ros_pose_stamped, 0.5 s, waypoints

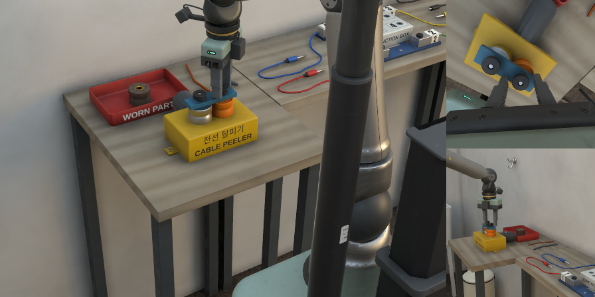R 460 22 123, 0 0 -100, 62 -79 0, 42. Camera -680 709 911, 70 -42 -58, -51 -86 1
pose: {position: {x: 0.4602, y: 0.0223, z: 0.1235}, orientation: {x: -0.945, y: -0.326, z: 0.000, w: 0.001}}
gripper: {position: 0.0421}

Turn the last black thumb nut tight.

pose: {position: {x: 0.4371, y: 0.0209, z: 0.1971}, orientation: {x: -0.935, y: -0.354, z: 0.000, w: 0.001}}
gripper: {position: 0.0800}
